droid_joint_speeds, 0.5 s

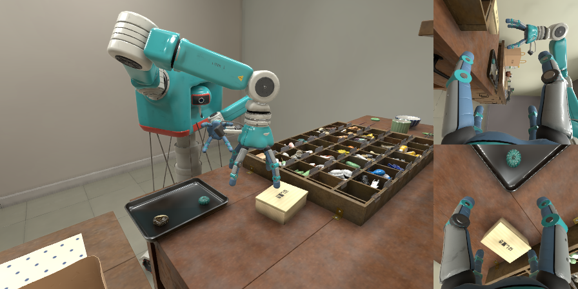R joints 104 77 -112 94 107 -72 -39, 479 -426 100, -4 -9 -100, 37 92 -9, 126, tips 0 -71 123, 71 0 124, 0 71 123, -71 0 123. L joints 86 5 -110 117 -33 -75 -20, 268 -187 92, 44 -90 -4, 65 28 71, 126, tips 0 73 123, 72 0 124, 0 -73 123, -73 0 123. Torso joints 372. Camera 626 -924 373, -41 84 -35, 90 43 -3

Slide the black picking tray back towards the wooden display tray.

[0.13, 0.58, -0.14, 0.75, -0.36, -0.22, 0.34, 0.00, 0.000, 0.000, 0.000, 0.000, 0.000, 0.000, 0.000, 0.000, 0.000, 0.000, 0.000, 0.000, 0.00, 0.00, 0.00, 0.00, 0.00, 0.00, 0.00, 0.00, 0.000, 0.000, 0.000, 0.000, 0.000, 0.000, 0.000, 0.000, 0.000, 0.000, 0.000, 0.000, 0.001]
